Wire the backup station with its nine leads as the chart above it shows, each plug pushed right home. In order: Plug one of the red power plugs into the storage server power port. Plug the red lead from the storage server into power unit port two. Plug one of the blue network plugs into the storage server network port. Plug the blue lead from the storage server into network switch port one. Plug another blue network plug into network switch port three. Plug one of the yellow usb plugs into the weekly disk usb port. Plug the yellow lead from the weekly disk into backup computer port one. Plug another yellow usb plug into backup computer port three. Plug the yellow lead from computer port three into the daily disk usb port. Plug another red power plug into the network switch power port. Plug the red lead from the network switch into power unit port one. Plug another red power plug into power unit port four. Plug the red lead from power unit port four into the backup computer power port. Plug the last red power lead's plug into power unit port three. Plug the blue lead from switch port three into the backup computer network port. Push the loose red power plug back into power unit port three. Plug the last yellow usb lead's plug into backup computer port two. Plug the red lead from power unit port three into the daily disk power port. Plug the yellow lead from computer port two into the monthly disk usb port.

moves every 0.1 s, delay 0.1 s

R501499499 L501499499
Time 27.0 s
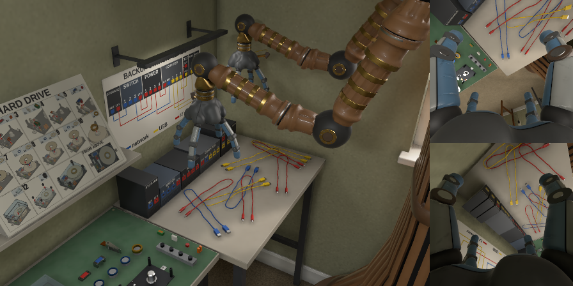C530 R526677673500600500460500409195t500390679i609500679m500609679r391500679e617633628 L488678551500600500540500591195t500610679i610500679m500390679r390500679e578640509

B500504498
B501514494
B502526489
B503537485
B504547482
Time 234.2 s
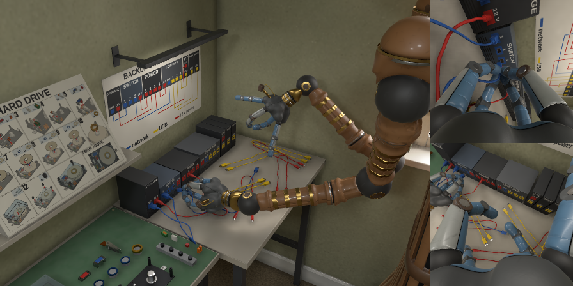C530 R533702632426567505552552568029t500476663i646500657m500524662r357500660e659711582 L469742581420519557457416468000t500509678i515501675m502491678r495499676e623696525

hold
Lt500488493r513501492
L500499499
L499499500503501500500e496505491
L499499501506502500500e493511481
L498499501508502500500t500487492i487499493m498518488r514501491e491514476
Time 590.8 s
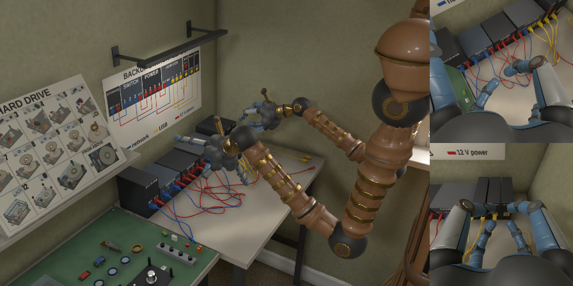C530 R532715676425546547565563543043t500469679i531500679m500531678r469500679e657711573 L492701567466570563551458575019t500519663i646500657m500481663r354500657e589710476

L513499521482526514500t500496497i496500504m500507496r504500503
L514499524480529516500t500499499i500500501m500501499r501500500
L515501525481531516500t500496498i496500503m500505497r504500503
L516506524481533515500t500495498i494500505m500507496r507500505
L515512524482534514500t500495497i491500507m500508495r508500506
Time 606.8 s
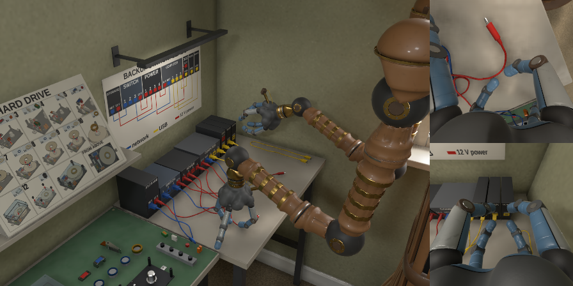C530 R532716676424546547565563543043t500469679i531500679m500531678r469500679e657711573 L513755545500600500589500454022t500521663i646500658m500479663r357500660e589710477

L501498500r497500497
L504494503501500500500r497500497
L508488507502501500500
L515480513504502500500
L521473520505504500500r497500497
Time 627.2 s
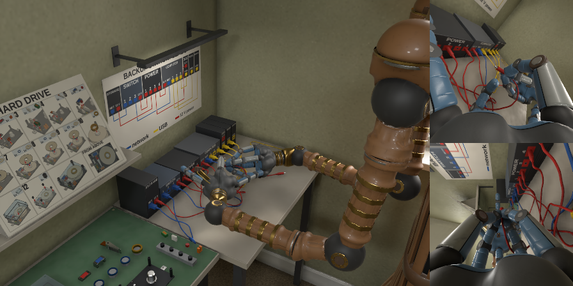C530 R510724597401505485514572432000t500492679i510500679m500512680r490500680e652705534 L501721586507508599504400507024t500522663i646500657m500478663r354500658e590711468

R497501502512503497500 L494475479483494510500e525500533
R495501502516504496500 L494471478477493513500r500500499e517500518
R493502502519505494500 L491469478476491515500r495500496e503500503
R490503503525506492500 L490470478474490517500r495500496e493501490
R488504503529507491500 L490472479472489518500e484501482
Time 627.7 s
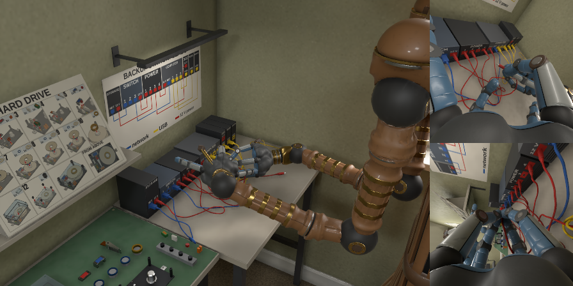C530 R507726599402517495517587455000t500492679i510500679m500512680r490500680e653705533 L496709574488542590522413544024t500522663i646500657m500478663r357500661e598711477

R488504504531509491500 L490478481474490518500
R487504504533509491500 L492486483478492516500
R487505503533509490500 L495492489484494512500
R487507504533509490500 L498496494490496507500
R485511506532509491500 L500498497
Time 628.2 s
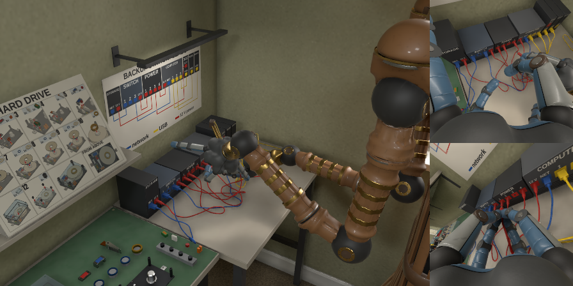C530 R499730602407529524531594509000t500492679i510499679m500512680r490500680e649701525 L490702565461566564532445577024t500522663i646500657m500478663r354500657e590711470

R484516507530508492500 L501499499499500501500
R483520507527507492500 L501499501500500501500
R483523508522506493500 L502499501
R485521507516505496500
R489517507511503498500
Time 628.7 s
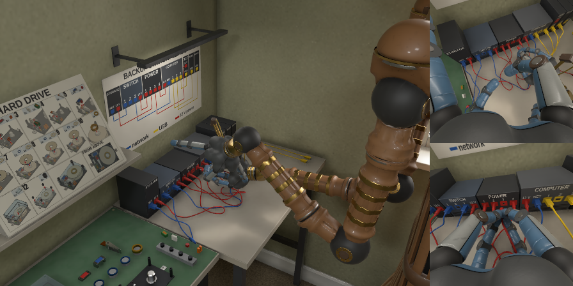C530 R489740607416523549548574548000t500492679i510499679m500512680r490499680e635697523 L490701564459567562533447579024t500522663i646500657m500478663r354500657e591711471

R493511505
R497506503501501499500
R500503501
hold
hold
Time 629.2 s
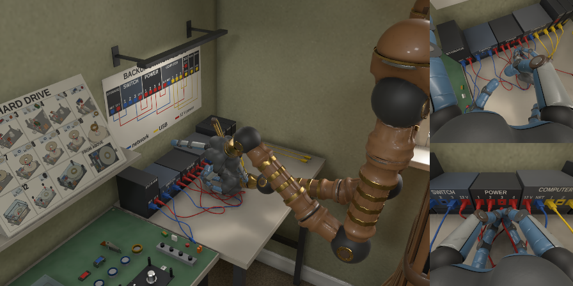C530 R486745609417521552551569552000t500492679i510499679m500512680r490499680e631697525 L490701564459567562533447579024t500522663i646500657m500478663r354500657e591711471

hold
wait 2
R502498501
hold
hold
R498498501500501501500
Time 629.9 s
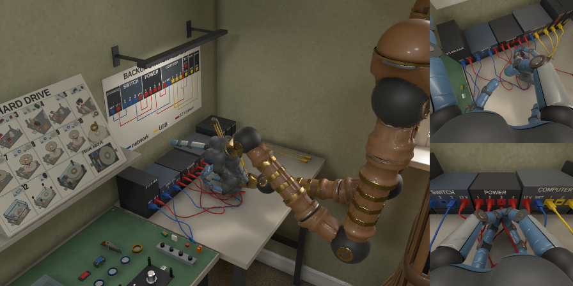C530 R486744609417521552551569552000t500492679i510499679m500512680r490499680e632697525 L490701564459567562533447579024t500522663i646500657m500478663r354500657e591711471

R496497502501503502500
R496496502
R496497501
R498498501500501500500
hold
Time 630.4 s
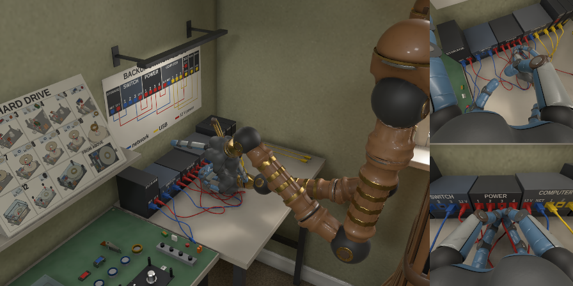C530 R483743610419520555551569551000t500492679i510499679m500512680r490499680e627695524 L490701564459567562532447579024t500522663i646500657m500478663r354500657e591711471

R502499501
hold
hold
R499499501501500501500
R498499502
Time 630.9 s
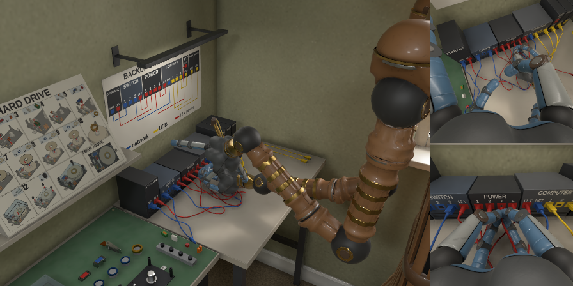C530 R483743611419519555551569551000t500492679i510499679m500512680r490499680e627695525 L490701564459567562533447579024t500522663i646500657m500478663r354500657e591711471

R498499502
R497499502
R497499503
R497499504
R496499504
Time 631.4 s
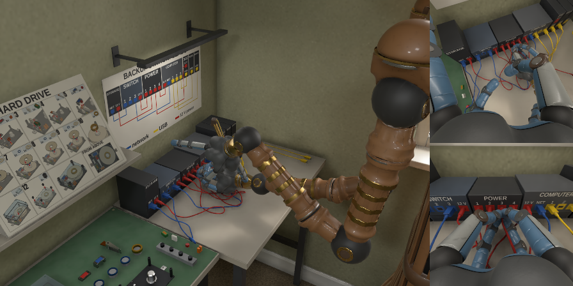C530 R482743611419519555551569551000t500492679i510499679m500512680r490499680e626695526 L490701564459567562533447579024t500522663i646500657m500478663r354500657e591711471

R495499505
R494499505
R494499505
R494499505
R493499506
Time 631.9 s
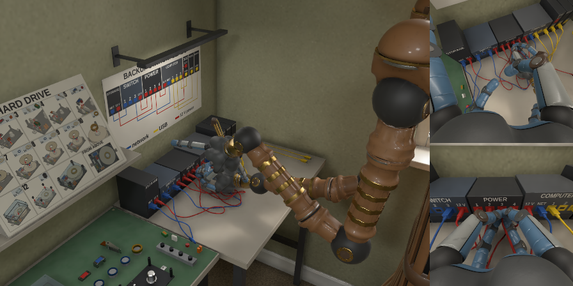C530 R481743612419519555551569551000t500492679i509500679m500512680r490500680e624695527 L490701564459567562533447579024t500522663i646500657m500478663r354500657e591711470

hold
R500500501500500500500
hold
hold
hold
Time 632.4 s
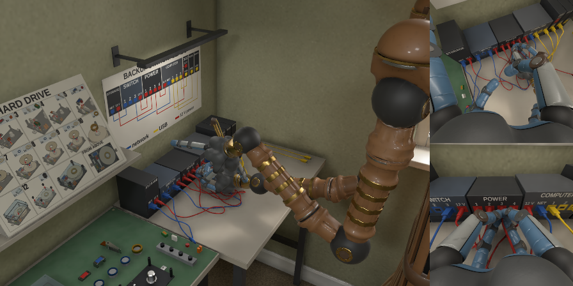C530 R481743612419519556551569551000t500492679i509499679m500512680r490499680e624695527 L490702564459567562533447579024t500522663i646500657m500478663r354500657e590711471

hold
hold
R501499500
hold
hold
hold
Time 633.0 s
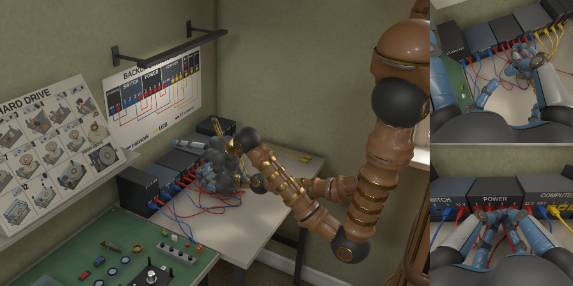C530 R481743612419519556551569551000t500492679i509499679m500512680r490499680e625695526 L490701564459567562533447579024t500522663i646500657m500478663r354500657e591711471

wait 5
Rt500517489i474501482m500473482r526501482
Rt500506494i487501490m500486490r513501490
R502499500t500493499i504501497m500502497r496501497
Rt500489500i511501499m500509499r489501499
Rt500487501i512501500m500510500r488501500
Rm500510502r488500502
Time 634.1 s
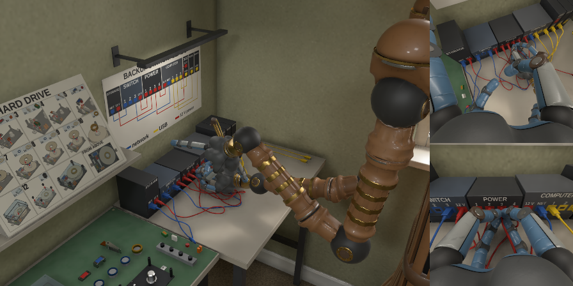C530 R481743612419519556551569551011t500484678i515500677m500515677r486500677e625695526 L490701564459567562532447579024t500522663i646500657m500478663r354500657e591711471

Rt500497501i504500502m500508502r491500502
Ri500500501
Rt500501500r496499501
hold
Rm500501501r499499501
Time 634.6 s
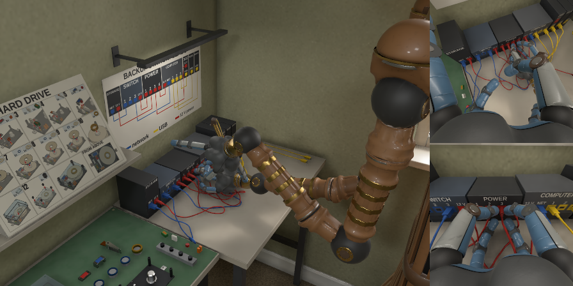C530 R481743612419519555551569551025t500479679i521500679m500524679r475500679e625695526 L490701564459567562532447579024t500522663i646500657m500478663r354500657e591711471

R503497499m500500501r500499500
R507495497m500499500r501500500
R512492495m500498500r502500500
R517488494t500494500i506500500m500504499r496500500
R521483494t500490500i510500500m500508499r490499499
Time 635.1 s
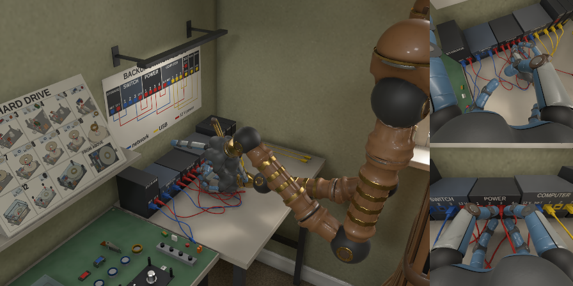C530 R486740610419519555551569551026t500478679i521500679m500523679r476500679e630695522 L490701564459567562533447579024t500522663i646500657m500478663r354500657e591711471

R525479498500501498500i510500500r492500499
R528476506499502495500r495500500
R530475514499502491500
R533475523499502488500
R534477527499502487500r501500500
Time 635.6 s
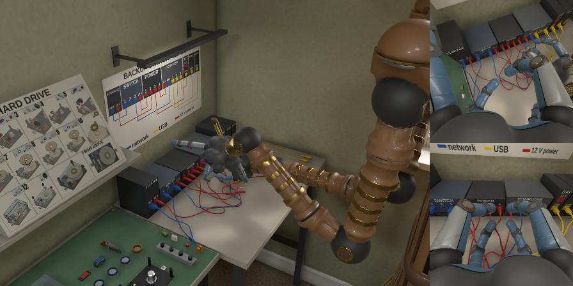C530 R501728614423530556560563550042t500469679i531500679m500531679r468500679e633688508 L490701564459567562533447578024t500522663i646500657m500478663r354500657e591711471

R531480526498503487500e480479483
R525484521498503489500e480482488
R518489515499502493500e483487492
R511493509500501496500e488491496
R505496504500501498500e493495498
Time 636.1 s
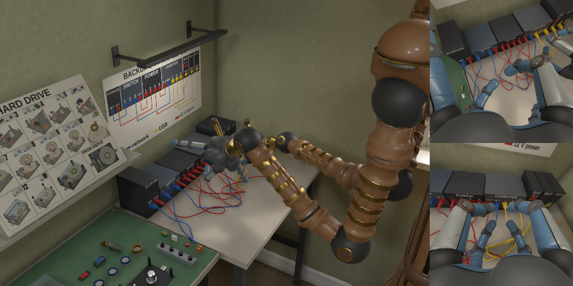C530 R513721624430543557571552547042t500469679i531500679m500531679r469500679e626681502 L490701564459567562533447579024t500522663i646500657m500478663r354500657e591711471

hold
hold
hold
R509499504500500498500
R518499508499500496500
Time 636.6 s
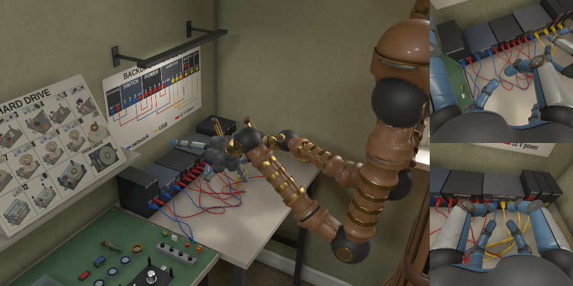C530 R515721625432545558573551546042t500469679i531500679m500531679r469500679e626680502 L490701564459567562533447579024t500522663i646500657m500478663r354500657e591711471

R530499513498500493500
R542499519498501490500
R552499524498501487500
R559501528497501485500
R562505529496501485500
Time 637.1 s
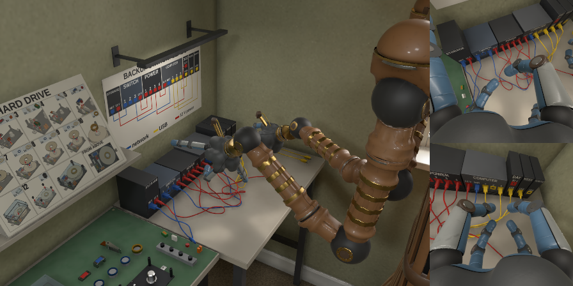C530 R539721636443559557582537544042t500469679i531500679m500531679r469500679e626681503 L490701564459567562533447578024t500522663i646500657m500478663r354500657e591711471

R562510529496501484500
R561513528496501484500
R561516528496501484500
R560518528496501485500
R559518527496501486500
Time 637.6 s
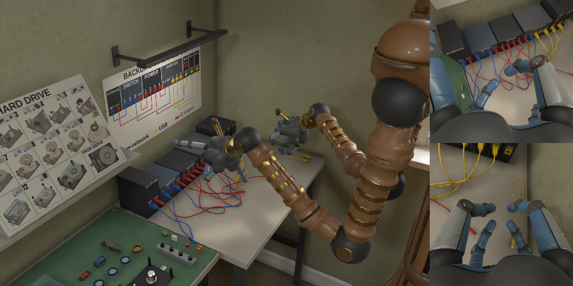C530 R573730651463577552590515541042t500469679i531500679m500531679r469500679e626690515 L490701564459567562533447579024t500522663i646500657m500478663r354500657e591711471

R554516525496502487500
R545514521497502489500
R533510515498501492500
R520506509498501495500
R511503504499501497500
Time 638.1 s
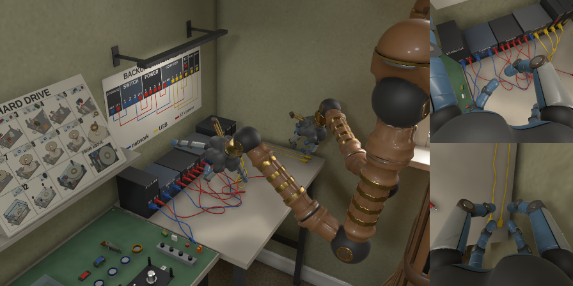C530 R594737661478584549592501539043t500469679i531500679m500531679r469500679e629696526 L490701564459567562533447579024t500522663i646500657m500478663r354500657e591711471

hold
hold
hold
R501502500
R501506499
R500511499
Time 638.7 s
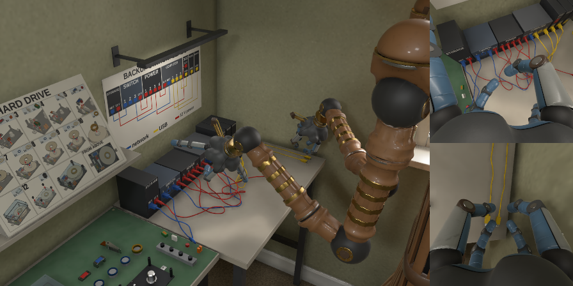C530 R595738661480585549592500539043t500469679i531500679m500531679r469500679e629696526 L490701564459567562533447579024t500522663i646500657m500478663r354500657e591711471

R500514499
R501516499
R501516499
R501513498
R500508498
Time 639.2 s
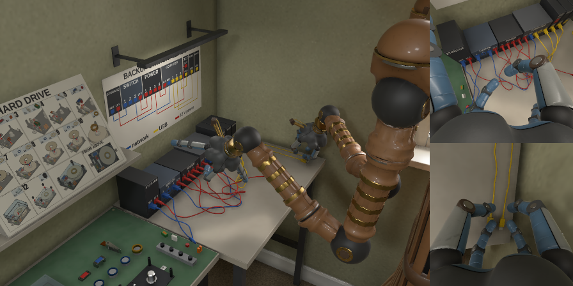C530 R595746661480585549592500539043t500469679i531500679m500531679r469500679e630696524 L490701564459567562533447579024t500522663i646500657m500478663r354500657e591711471

R500505497
R499502495
R497501492r497500501
R495500488
R493500484r495499502
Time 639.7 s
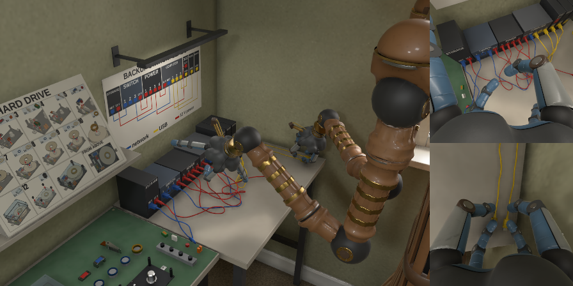C530 R594748658480585549592500539043t500469679i531500679m500531679r472500677e630694521 L490701564459567562533447579024t500522663i646500657m500478663r354500657e591711471

R492500482r495499502
R492500482r498500501
R492499482r501500500
R492499482e495488485
R492500482
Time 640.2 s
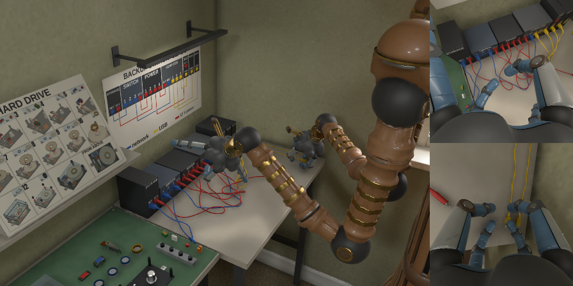C530 R589748648479585549592500539043t500469679i531500679m500531679r468500679e629688511 L490701564459567562533447579024t500522663i646500657m500478663r354500657e591711471

R492500483
R491499483
R491499482
R491500483
R491500483
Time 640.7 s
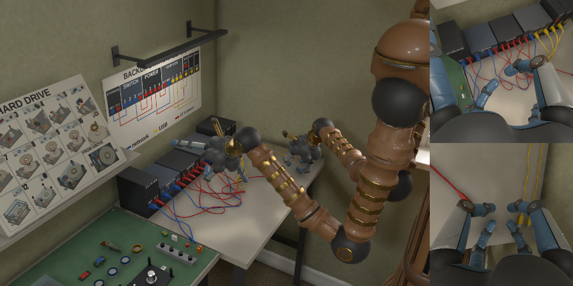C530 R583748638479585549592500539043t500469679i531500679m500531679r469500679e628682503 L490701564459567562533447579024t500522663i646500657m500478663r354500657e591711471

R491499483
R491499483
R491500485
R493500488
R496498491
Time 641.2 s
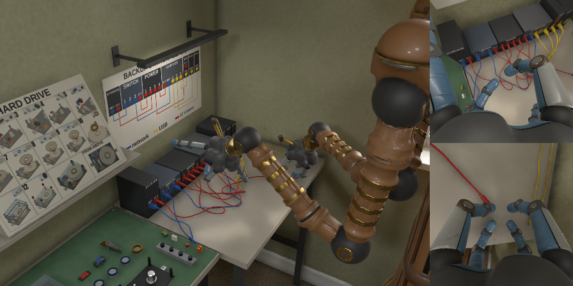C530 R578748629480585549592500539043t500469679i531500679m500531679r469500679e628676496 L490701564459567562533447579024t500522663i646500657m500478663r354500657e591711471

R499494495
R501489499
R502483503
R503477505
R504476505
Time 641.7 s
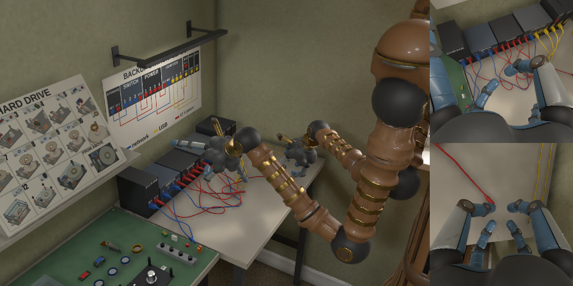C530 R577742627479585549592500539043t500469679i531500679m500531679r469500679e626674495 L490701564459567562533447579024t500522663i646500657m500478663r354500657e591711471

R504478504
R503483503
R502489502
R502495501
hold
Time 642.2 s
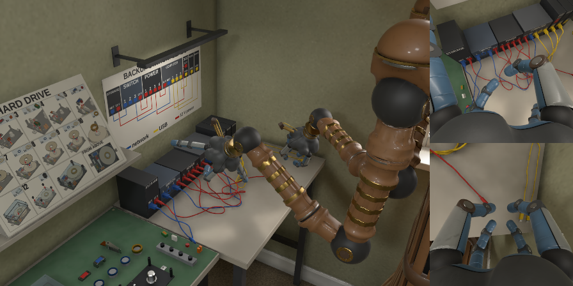C530 R578733629480585549592500539043t500469679i531500679m500531679r469500679e625674495 L490701564459567562532447579024t500522663i646500657m500478663r354500657e591711471

hold
R505500506497501500500t500503500i497500500m500498500r503500500
R509500513493503500500t500505500i495500500m500496500r505500500
R515502522489506499500m500496500e481522537
R520505528486508498500t500502499i497500499m500497499r504500499e488536555
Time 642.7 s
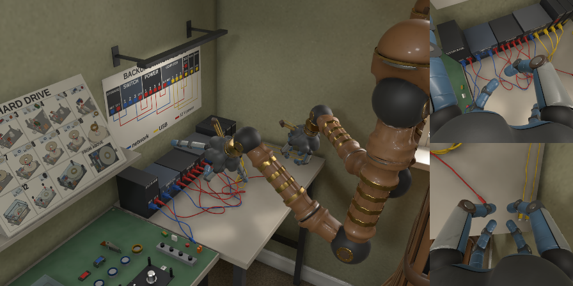C530 R581733632481588544593502536037t500472679i528500679m500529679r472500679e619678504 L490701564459567562533447578024t500522663i646500657m500478663r354500657e591711471

R522509532484509498500t500506497i491500496m500491496r509500496e496543567
R523512532483509497500t500500501i499500500m500499500r501500500e504543574
R522513529484507497500t500499501i501500501r499500501e511538571
R519513524487506498500r496500502e516529560
R516513520490505498500e522525552
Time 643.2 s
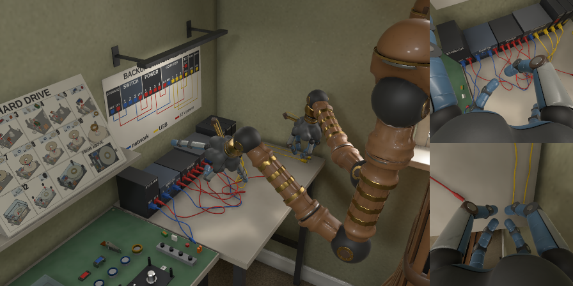C530 R592739648492598519598504519032t500474679i525500678m500526678r475500678e622699540 L490701564459567562533447579024t500522663i646500657m500478663r354500657e591711471

R513512517492503498500e533525550
R511509513493502499500e543523548
R509506508495501499500e538516538
R505503504e520507520
R501500500499500501500
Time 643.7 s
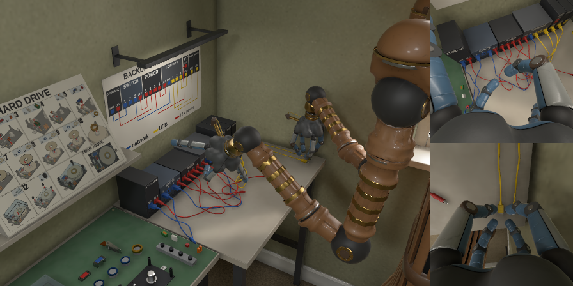C530 R598744655497600507599502514033t500474679i526500679m500526678r474500679e639708560 L490701564459567562533447579024t500522663i646500657m500478663r354500657e591711471

hold
hold
hold
hold
R501500499
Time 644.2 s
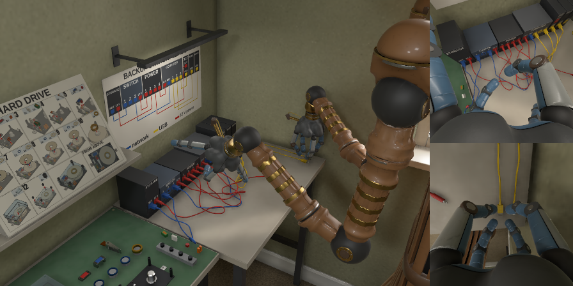C530 R598744655496600507599503514033t500474679i526500679m500526678r474500679e639708560 L490701564459567562533447579024t500522663i646500657m500478663r354500657e591711471

hold
hold
R500502499e504501502
R500505499e508502503
R500508499e508502502
R500511499e507501501
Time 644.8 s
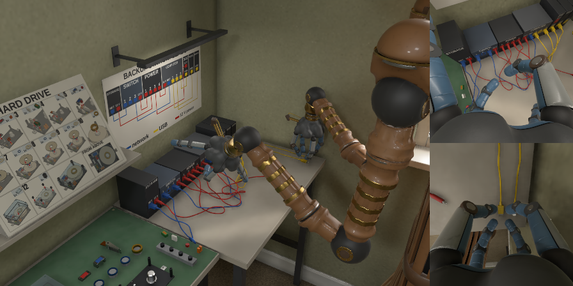C530 R597746655496600507599503514033t500474679i526500679m500526678r474500679e642709560 L490701564459567562533447579024t500522663i646500657m500478663r354500657e591711471

R500512499e506501500
R500512499e506501500
R500510499e506502501
R501507499e507502502
R501504499e507501503
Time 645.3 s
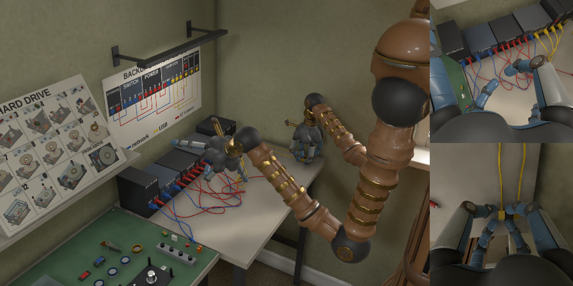C530 R597753655497600506599503514033t500474679i526500679m500526678r474500679e645710560 L490701564459567562532447579024t500522663i646500657m500478663r354500657e591711471

R501503500e507501504
R501503501r498500501
Rt500503500i497500500m500499501r500500501
Rt500505500i495500500m500493501r506500501
Rt500505500m500491501r507500501
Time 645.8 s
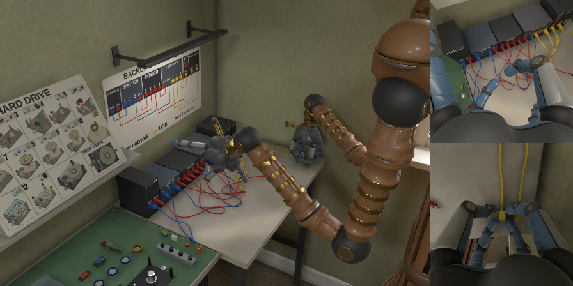C530 R597753654497600506599502514031t500475679i525500679m500525678r476500678e647710561 L490701564459567562533447579024t500522663i646500657m500478663r354500657e591711471

Rt500505500i495500500m500496500r503500501
Rt500501499i498500499r500501500
Rt500506496i491500495m500493495r507501495
Rt500510494i484499491m500484491r514501492
Rt500513492i480499488m500480488r519501489
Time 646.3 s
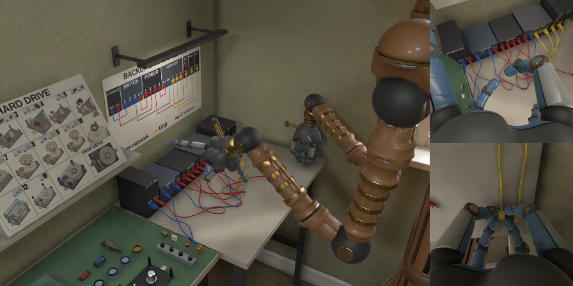C530 R597753655497600506599502514022t500479678i521501678m500520678r480499677e647710561 L490701564459567562533447579024t500522663i646500657m500478663r354500657e591711471

Rt500509496i488498494m499486493r513501494
Rt500504498i496497498m499492496r506502497
Rt500502500i499495500m497494498r505504498
Rt500503499m497494497
Rt500502499i499495500m497494497r505504498
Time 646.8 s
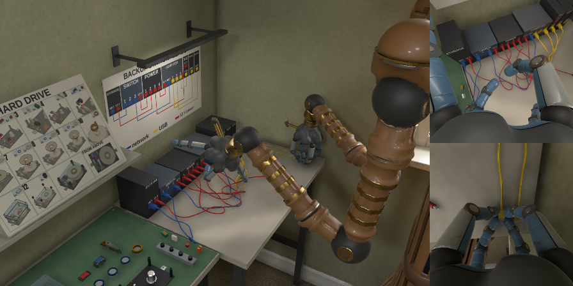C530 R597753655496600507599503514020t500480678i518502677m501520678r481499677e646710561 L490701564459567562533447579024t500522663i646500657m500478663r354500657e591711471

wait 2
R499502498
R498502495500502500500e503501499
R496502491500503500500t500503499i499494500m496494497r505504497e505501497
R494502487500504500500e500499492
R492502483499505500500r505505497
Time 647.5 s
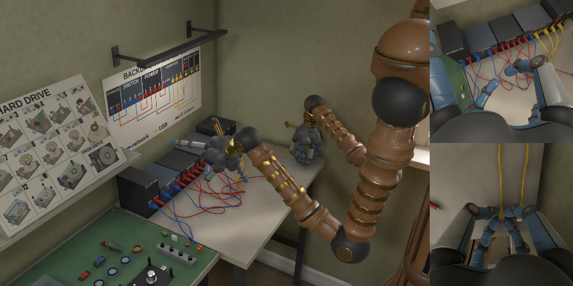C530 R596753652497600508600503509020t500480678i519502677m501520678r482499677e647710558 L490701564459567562533447579024t500522663i646500657m500478663r354500657e591711471

R491502480499506500500
R490502478499507500500r504503498
R489502478500507500500r503501499
R488503477500507500500
R488503475499507500500
